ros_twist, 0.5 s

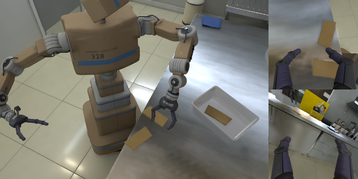R 371 -480 833, 73 68 -7, 64 -65 42, 126, tips 0 -74 146, 0 74 147. L 572 138 888, 32 -41 -85, -78 -63 1, 72, tips 0 44 146, 0 -44 146. Camera 1054 -179 1809, -61 22 -76, 33 94 1

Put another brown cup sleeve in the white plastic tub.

right_twist: {linear: {x: 0.000, y: -0.001, z: -0.001}, angular: {x: 0.00, y: 0.00, z: 0.00}}
right_gripper: {position: 0.126}
right_thumb: {thumb_x: 0.000, thumb_y: 0.000, thumb_z: 0.000}
right_index: {index_x: 0.000, index_y: 0.000, index_z: 0.000}
left_twist: {linear: {x: -0.004, y: -0.192, z: -0.087}, angular: {x: 0.00, y: -0.04, z: -0.54}}
left_gripper: {position: 0.072}
left_thumb: {thumb_x: 0.000, thumb_y: 0.000, thumb_z: 0.000}
left_index: {index_x: 0.000, index_y: 0.000, index_z: 0.000}
